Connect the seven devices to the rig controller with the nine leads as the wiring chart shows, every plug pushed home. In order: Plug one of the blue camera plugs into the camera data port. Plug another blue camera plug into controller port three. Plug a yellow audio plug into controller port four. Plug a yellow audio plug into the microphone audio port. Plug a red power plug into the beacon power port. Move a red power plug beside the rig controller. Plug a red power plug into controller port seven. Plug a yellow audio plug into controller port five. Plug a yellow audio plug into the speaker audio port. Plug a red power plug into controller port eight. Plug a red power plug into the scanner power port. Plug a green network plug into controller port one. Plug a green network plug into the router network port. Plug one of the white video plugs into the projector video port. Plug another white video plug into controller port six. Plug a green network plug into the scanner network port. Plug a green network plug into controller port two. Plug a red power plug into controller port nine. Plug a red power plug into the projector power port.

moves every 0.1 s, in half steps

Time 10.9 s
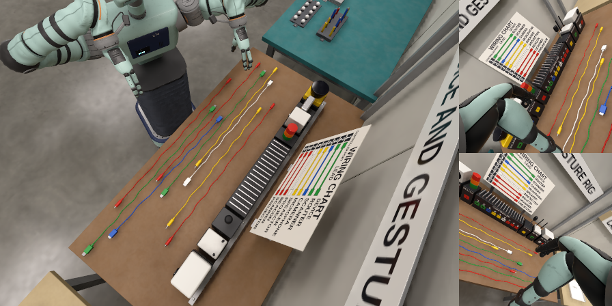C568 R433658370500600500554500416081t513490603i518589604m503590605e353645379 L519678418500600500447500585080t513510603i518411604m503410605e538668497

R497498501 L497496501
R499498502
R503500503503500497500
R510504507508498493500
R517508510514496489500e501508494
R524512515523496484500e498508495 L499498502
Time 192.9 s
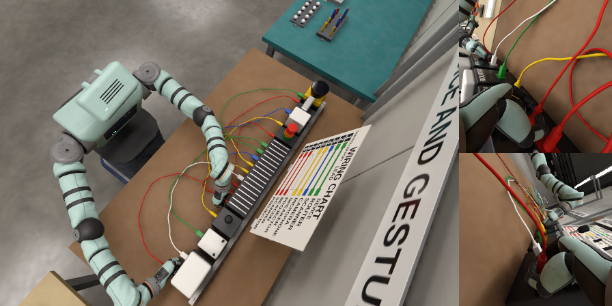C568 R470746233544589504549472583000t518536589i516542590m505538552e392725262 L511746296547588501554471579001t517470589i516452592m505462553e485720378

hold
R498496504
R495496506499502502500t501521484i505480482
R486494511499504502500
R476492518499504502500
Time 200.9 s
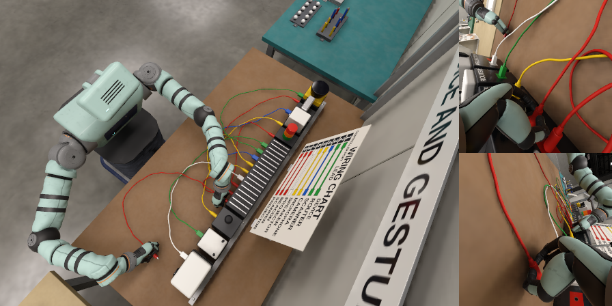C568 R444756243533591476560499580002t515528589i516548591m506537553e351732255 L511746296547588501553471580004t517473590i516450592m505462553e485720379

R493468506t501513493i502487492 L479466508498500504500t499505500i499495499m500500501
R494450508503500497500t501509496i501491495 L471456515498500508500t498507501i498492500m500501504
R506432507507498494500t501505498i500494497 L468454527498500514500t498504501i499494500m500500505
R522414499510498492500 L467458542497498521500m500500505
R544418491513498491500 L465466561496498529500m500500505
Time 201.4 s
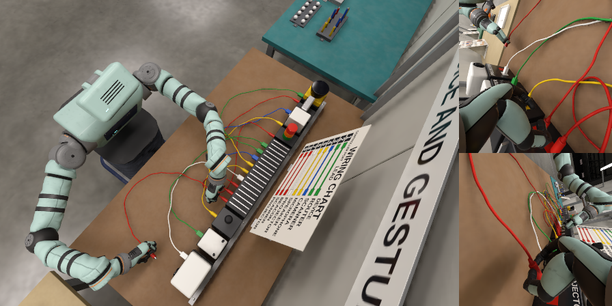C568 R446741244538591482559492581002t515528590i515549591m506538552e354727255 L503736301538592500555477580014t515479590i515442591m505463558e489718383

R560444488514498489500t501506497i501493496 L461472581496498533500m500501504
R565478488512498488500t501508496i502491495 L457478588498498534500t499500500
R559512485512500488500t501510496i502490494 L461480581498498532500m500500502
R544530485511500490500t501511495i502489493 L467484562498498528500m500500501
R526532487508500493500t502513494i503487492 L476488542499498522500
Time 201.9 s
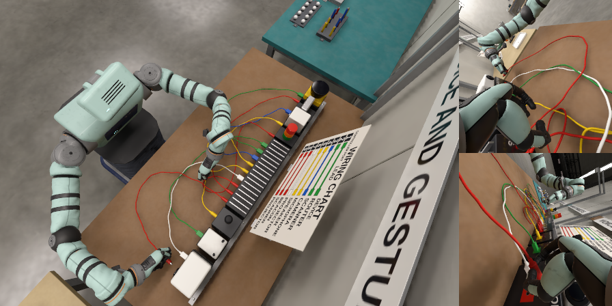C568 R462738240547588495555476580002t515529590i516548591m506538552e372729256 L492730320512599496557496582013t514479590i515442591m505463562e498722402

R512524492504500495500t502514492i502486490 L488492525500500513500
R503510497t502512494i500488492 L495494511
Rt502508497i501492495
R498498504498502499500t502505498i501494496 L499498502499500502500
Rt501505498i501494497
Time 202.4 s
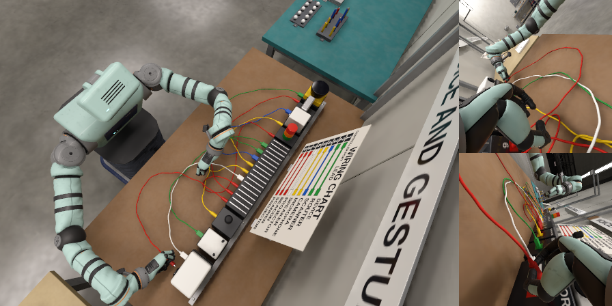C568 R463742238548587496555473579002t515529590i515549591m506538552e373732257 L491730323506600496557500582013t514479590i515442591m505464562e498723405

hold
hold
hold
R497494503
hold
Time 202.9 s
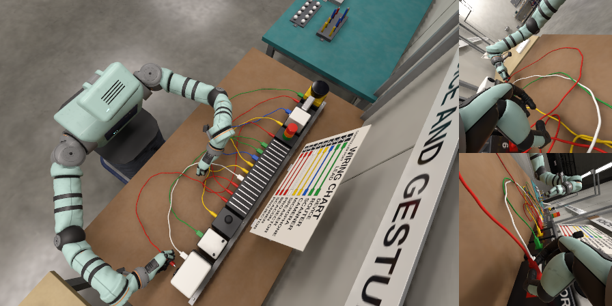C568 R463741238549587496555473579003t515528590i515549591m506538552e373732257 L491730323506600496557500582013t514479590i515442591m505464562e498723405

hold
R498496504
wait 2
R502504501501496503500
R504514500503494503500
R509516500504492506500
R510514498504492506500
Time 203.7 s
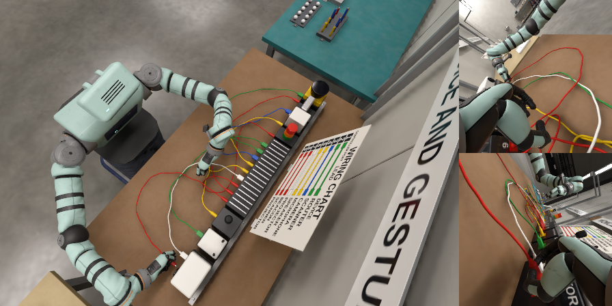C568 R464744238547588499553473580003t515528590i515549591m506538552e377731257 L491730323506600496557500582013t514479590i515442591m505464562e498723405

R510506498t501506498i502493496
R507500499t501505498
R504498500499500502500
R503496499i500494496
R503496499
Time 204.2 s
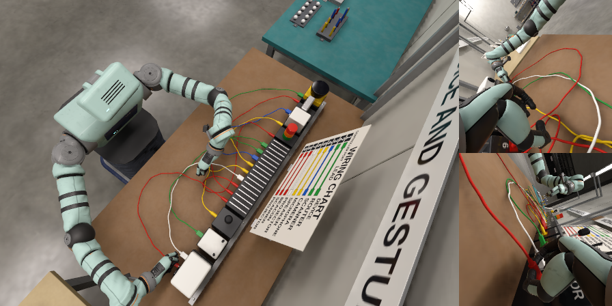C568 R467746236544590502551473581003t515528590i516548591m506538552e382730259 L491730323506600496557500582013t514479590i515442591m505464562e498723405

R502496501
R502496501t500507497i501493496
Rt500508497i502492496
Rt500510496i502490495
Rt500512495i502489493
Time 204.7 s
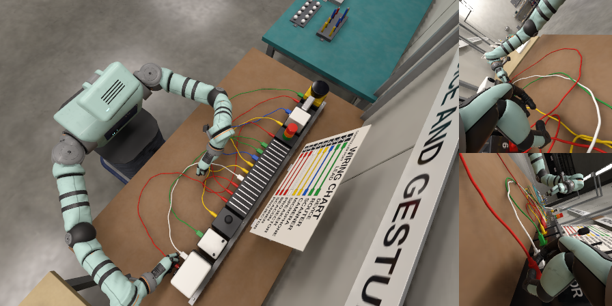C568 R467746236544590502552473581002t516528590i516548591m506538552e383729259 L491730323506600496557500582013t514479590i515442591m505464562e498723405

Rt501513494i502487492
Rt502520488i503482486
R502498501t502521487i503480484
R503498499t503522486i505479483
hold
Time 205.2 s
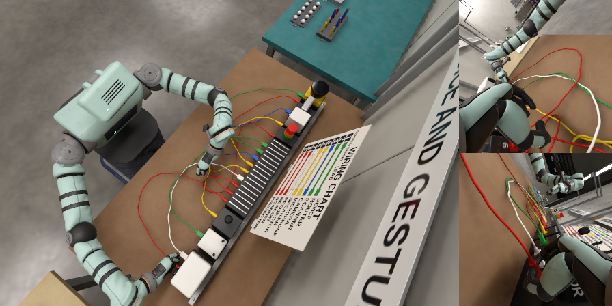C568 R467746236544590502551473581001t516530589i516548591m506538552e384729259 L491730323506600496557500582013t514479590i515442591m505464562e498723405

Ri505478483
hold
hold
R502498496
R502500495
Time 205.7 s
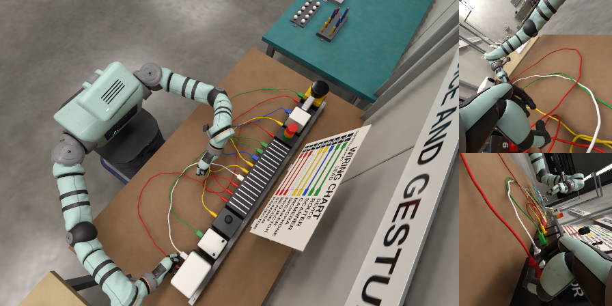C568 R468746236545590502551473581001t517530589i516548591m506538552e384729259 L491730324506600496557500582013t514479590i515442591m505464562e498723405

R503500493
R503500493
R506498492
R506498492t501521488i505478482 L500498500
R506498492t501521486i505478483
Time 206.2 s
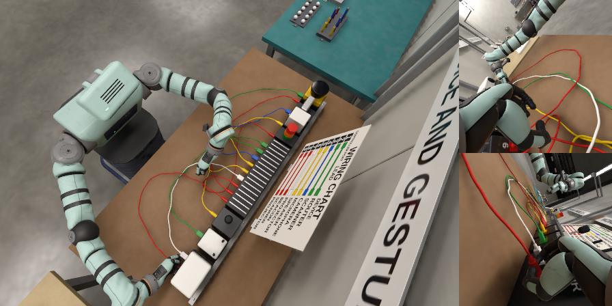C568 R468746234545589501551473582000t517531589i516549591m506538552e387728260 L490729324506600496557500582013t514479590i515442591m505464562e498723405

R505500494
R503498497
Rt501520488
hold
hold
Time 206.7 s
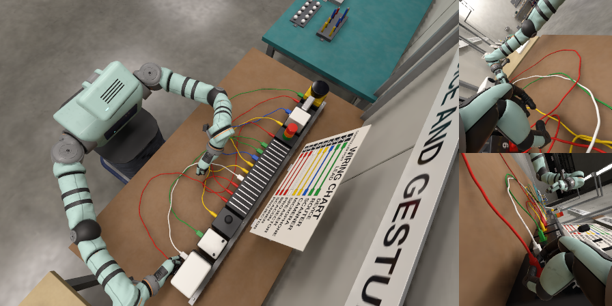C568 R469746234545589501551473582000t518531588i516549591m506538552e388727261 L490729324506600496557500582013t514479590i515442591m505464562e498723405

R499496502t500510495i502487493
R497492507t499500500i500499500
Rt500499500i499500500
R495492506t500499499i499501499 Lt500504501i499497500
R490484507t500499500i500501499 Lt499509501i498492500
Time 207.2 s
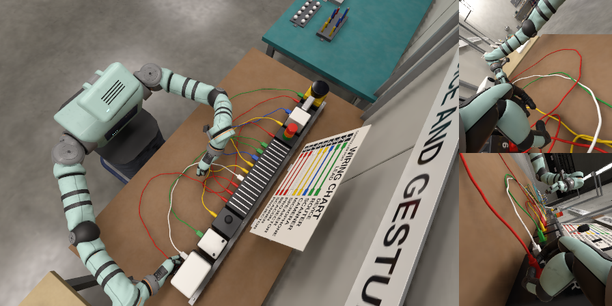C568 R469746234544590501552473581003t518529588i515551593m506538552e386728260 L491730323505600496557500582014t514479590i514441591m505464562e499723405

R483472508t500501499i500499499 Li499493500
R469460510498500504500t500496500i500505499m500500501 L499496511499500497500t499505500
R456452515497500507500t498489503i499511500m500499505 L503494521
R437448528495500511500t496486503i498514500e439482483 L512490545495500496500
R417452541493500516500t496488503m500500505 L520486573494500493500
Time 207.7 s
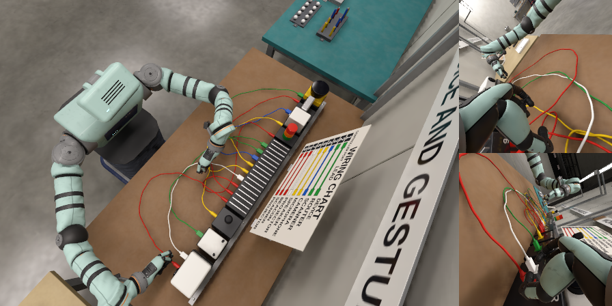C568 R459736237540592499553478582017t516520590i514561592m506537556e375725256 L492729328508600494557500582025t513487591i513434591m505464562e500723410

R404456551493500521500t498494500m500500505 L523484590494500493500
R401460554493500521500m500500505 L527484596495500491500
R410464549493500521500t499499499 L525484590497500492500
R421468543494500519500 L521486580496500494500
R439476532497500516500 L517490558497500497500
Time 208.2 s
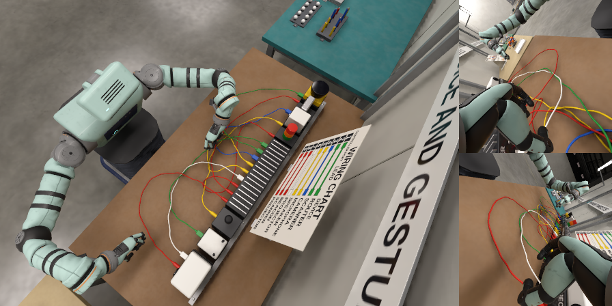C568 R434726250523597489557496582025t513513590i513566592m506537562e351716255 L499725351516598489557500582025t513487591i513434591m505464562e501723433

R462484520499500513500 L509492537499500497500
R481492509 L505496518
R492496503501498503500
hold
hold
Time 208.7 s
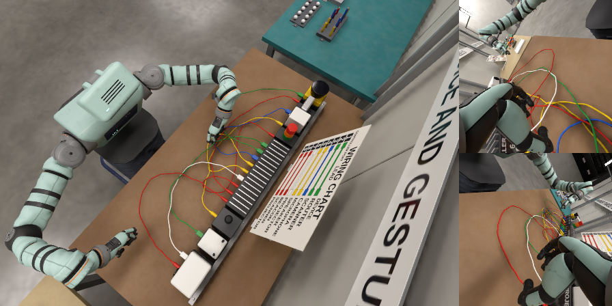C568 R429725252517598489556499583026t513513590i513566592m505537562e348712256 L501725356517598488557500582025t513487591i513434591m505464562e501723438

hold
hold
L497496501
hold
hold
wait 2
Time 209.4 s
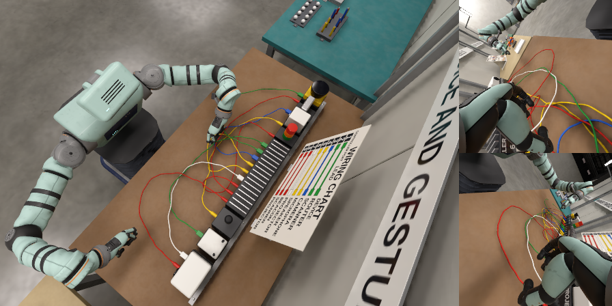C568 R429724252517598489556499583026t513513590i513566592m505537562e348712256 L500725356517598488557500582025t513487591i513434591m505464562e501723437

hold
hold
hold
hold
hold
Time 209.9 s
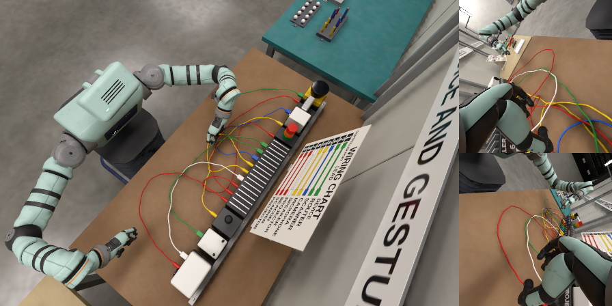C568 R429724252517598489556499583026t513513590i513566592m505537562e348712256 L500725356517598488557500582025t513487591i513434591m505464562e501723437

done
